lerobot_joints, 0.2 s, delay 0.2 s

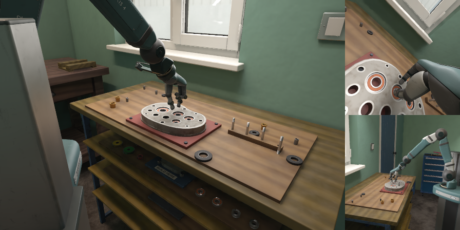R joints 60 11 125 7 0, 316 -418 82, 0 0 -100, 50 -87 0, 7, tips 15 31 124, 15 62 126, 7 43 74. Torso joints 552. Base. Camera -421 -224 385, 88 -22 -41, -24 -97 1
{"j1.pos": 60.3, "j2.pos": 11.5, "j3.pos": 124.8, "j4.pos": 6.6, "j5.pos": 0.0, "grip.pos": 7, "thumb_x.pos": 15.0, "thumb_y.pos": 30.9, "thumb_z.pos": 124.3, "index_x.pos": 15.3, "index_y.pos": 62.2, "index_z.pos": 125.5, "middle_x.pos": 6.6, "middle_y.pos": 43.4, "middle_z.pos": 73.8, "t1.pos": 552.0, "forward.pos": 0.0, "left.pos": 0.0, "turn_left.pos": 0.0}

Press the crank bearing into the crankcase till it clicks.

{"j1.pos": 54.6, "j2.pos": 11.2, "j3.pos": 126.5, "j4.pos": 5.3, "j5.pos": 0.0, "grip.pos": 7, "thumb_x.pos": 14.9, "thumb_y.pos": 30.9, "thumb_z.pos": 124.2, "index_x.pos": 15.1, "index_y.pos": 62.1, "index_z.pos": 125.5, "middle_x.pos": 6.5, "middle_y.pos": 43.8, "middle_z.pos": 74.1, "t1.pos": 552.1, "forward.pos": -0.1, "left.pos": 0.0, "turn_left.pos": 0.0}
